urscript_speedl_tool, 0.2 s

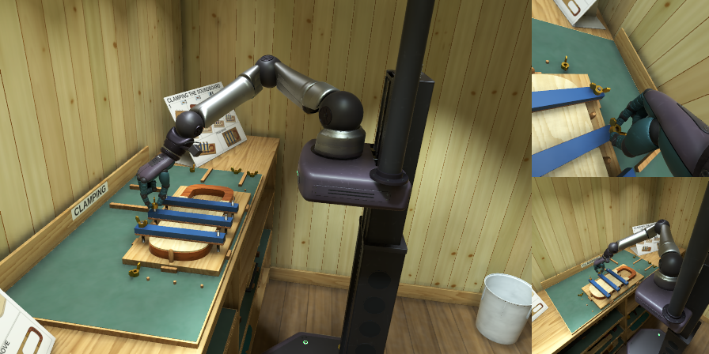R -284 539 1008, -1 100 -1, -83 -2 -56, 4, tips 16 34 124, 16 60 125, 7 45 63, -10 43 56, -22 42 51. Base. Camera 647, 2 41 91, 100 -5 0

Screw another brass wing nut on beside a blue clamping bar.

speedl(in_tool([0.000, 0.000, 0.000, 0.00, 0.00, 0.00]), a=5)
rq_move(255)
set_thumb([0.000, 0.005, -0.003])
set_index([0.000, -0.005, -0.003])
set_middle([0.000, 0.000, 0.000])
set_ring([0.000, 0.000, 0.000])
set_little([0.000, 0.000, 0.000])
set_base([0.000, 0.000, 0.00])
